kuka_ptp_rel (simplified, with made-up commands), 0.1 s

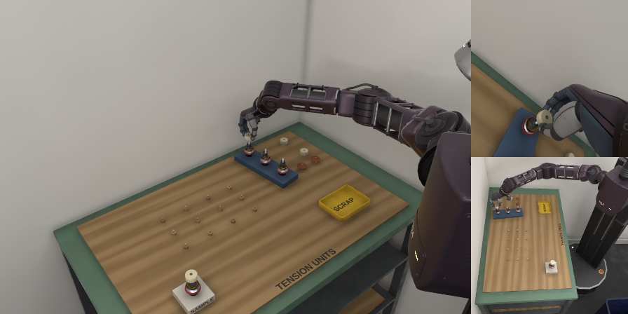R joints 46 66 -43 66 48 -58 43, 524 -552 106, 0 0 -100, 74 -67 0, 18, tips 12 24 104, 20 56 105, 5 54 105, -8 36 47, -18 35 43. Torso joints 729. Base. Camera 292 563 837, 20 -79 -58, -97 -23 -2

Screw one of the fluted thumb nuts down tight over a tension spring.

PTP_REL {A1 -0.17, A2 -0.16, A3 -0.03, A4 -0.21, A5 -0.11, A6 0.28, A7 0.06}
GRIP(3.7)
